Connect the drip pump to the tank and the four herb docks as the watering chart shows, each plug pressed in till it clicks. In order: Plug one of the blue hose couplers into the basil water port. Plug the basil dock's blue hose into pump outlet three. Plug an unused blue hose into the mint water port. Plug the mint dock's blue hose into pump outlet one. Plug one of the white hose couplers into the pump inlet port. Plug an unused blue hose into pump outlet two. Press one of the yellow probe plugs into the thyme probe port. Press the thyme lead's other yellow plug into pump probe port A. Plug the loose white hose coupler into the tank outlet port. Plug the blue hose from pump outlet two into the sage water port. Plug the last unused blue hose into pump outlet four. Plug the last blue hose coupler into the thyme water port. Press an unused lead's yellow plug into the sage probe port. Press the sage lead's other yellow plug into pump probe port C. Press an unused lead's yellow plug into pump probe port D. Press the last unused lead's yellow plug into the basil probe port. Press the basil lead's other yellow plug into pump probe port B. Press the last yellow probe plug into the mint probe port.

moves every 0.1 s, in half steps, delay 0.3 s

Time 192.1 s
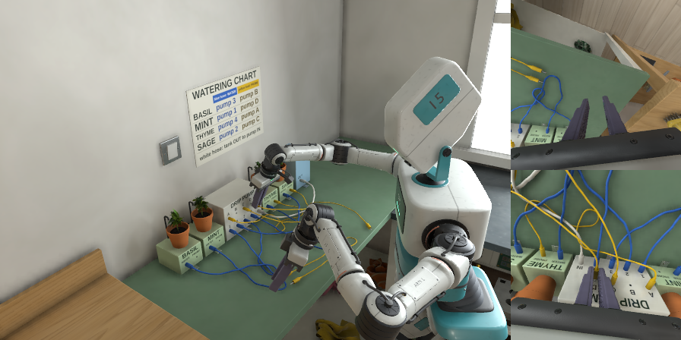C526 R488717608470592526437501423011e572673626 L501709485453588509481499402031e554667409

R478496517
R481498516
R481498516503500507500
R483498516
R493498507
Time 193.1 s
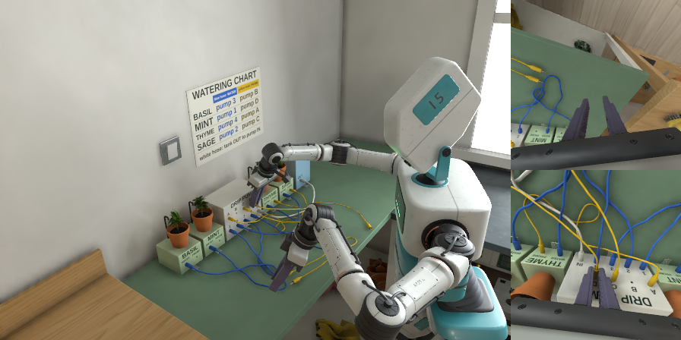C526 R486717610469592525437500422011e572673626 L501709485454588509481499402031e554667409

hold
hold
hold
hold
hold
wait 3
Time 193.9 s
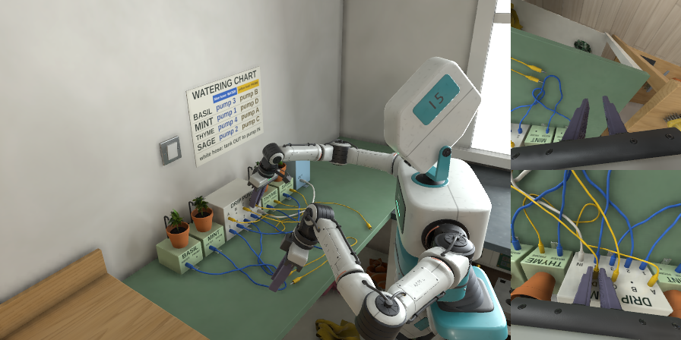C526 R486717609469591525437500422028e572673626 L501709485453588509481499402031e554667409

hold
R503492495 L507500493500492500500
R510482492 L515502483500482500500
R519470488500498500500 L526502469501468498500
R530464486500494500500 L537502455499454497500
R542462481502488501500 L549502443499442497500
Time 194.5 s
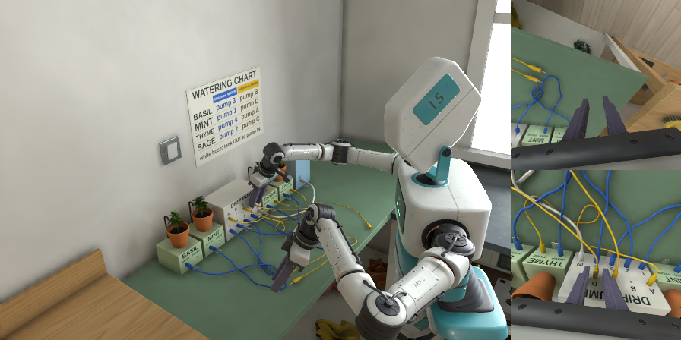C526 R487715608469591525437500422028e572672626 L503709483453588506487499401031e554667409

R555464480502480501500e530486535 L557504439499434497497e504482498
R566472480501474503500 L559508435500430496500e509464496
R571482480501470503500 L559512435500430496500e515458491
R573490481502468501500 L556518436502430497500e519466488
R573496481503468502500 L556524436502430497500e522470488
